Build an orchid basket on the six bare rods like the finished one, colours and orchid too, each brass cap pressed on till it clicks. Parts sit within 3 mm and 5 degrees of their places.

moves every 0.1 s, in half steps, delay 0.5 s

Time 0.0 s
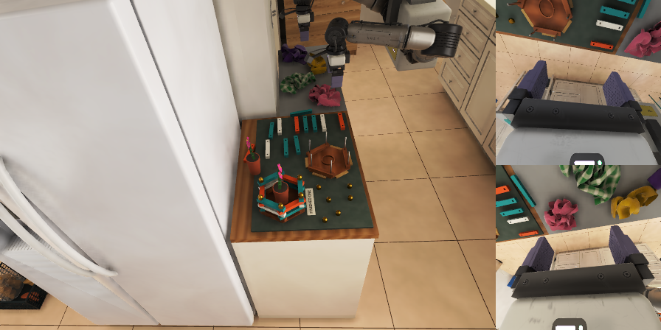C546 R541682640500600500506500600094e578650711 L556676527500600500506500600094e634639504

hold
B500502500
B500507501
B500514503
B500522505
B500530506
B500537506
B501544508
B501549509
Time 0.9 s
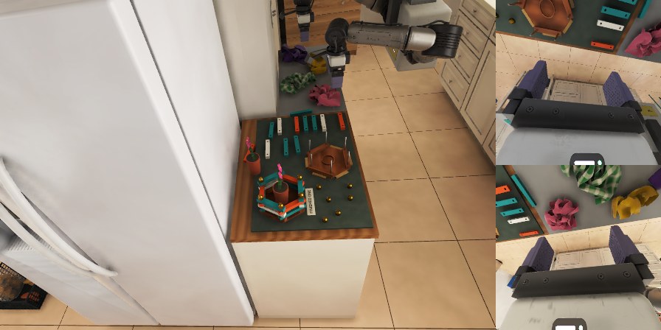C546 R541682637500600500505500600094e578650708 L557676524500600500505500600094e635639502

B501555510
B502560511
B502564512
B503567513
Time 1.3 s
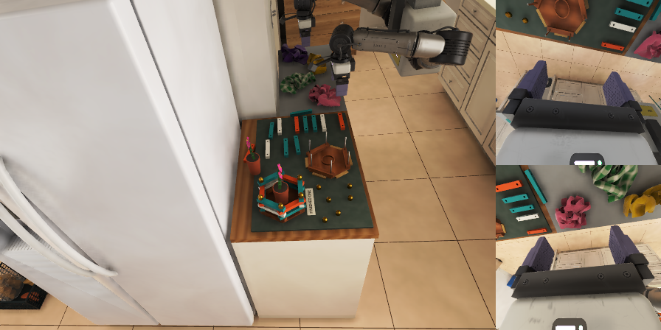C546 R540682620500600500503500600094e576650692 L558676507500600500504500600094e636639486

B504571513
B505573514
B505575514
B506575514
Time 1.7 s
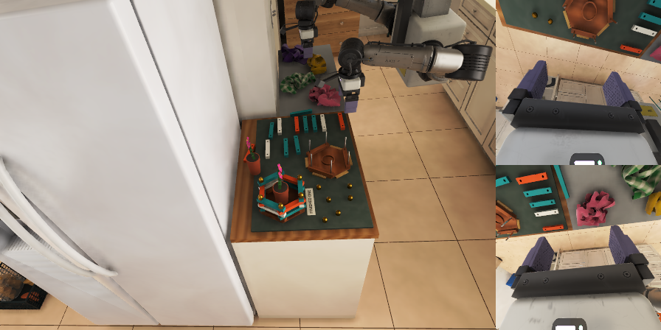C546 R538682592500600500500500600094e572650665 L560676479500600500500500600094e639639461

B507575514
B508574514
B508573514
B509571513
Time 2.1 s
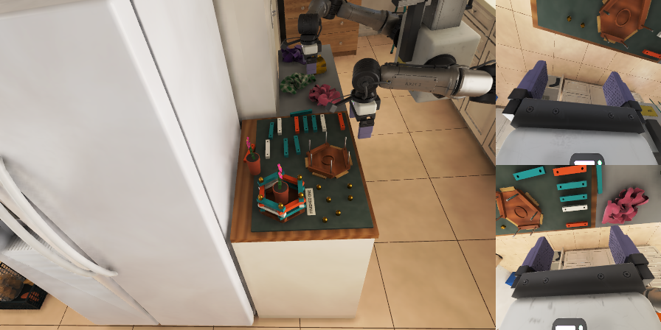C546 R537682556500600500496500600094e568650631 L563676445500600500496500600094e643639430

B509568513
B509564512
B509559511
B509554510
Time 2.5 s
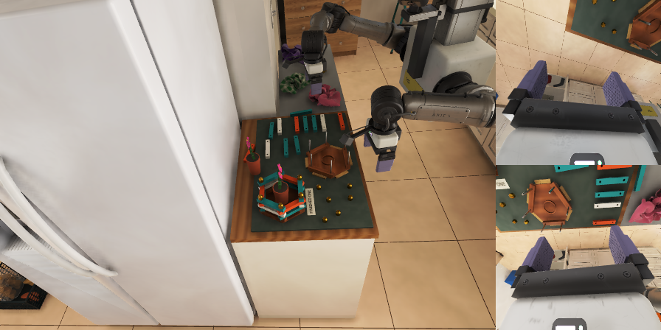C546 R536682520500600500492500600094e564650596 L567676410500600500492500600094e647639398

B508549510
B508544509
B507537507
B506531506
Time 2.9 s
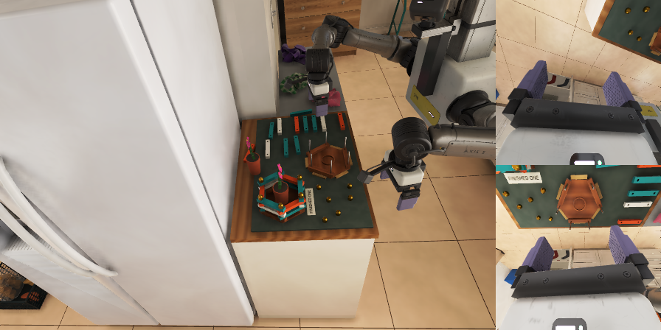C546 R535682488500600500489500599094e560650565 L570676380500600500489500599094e650639371

B505524505
B503516503
B501509501
hold
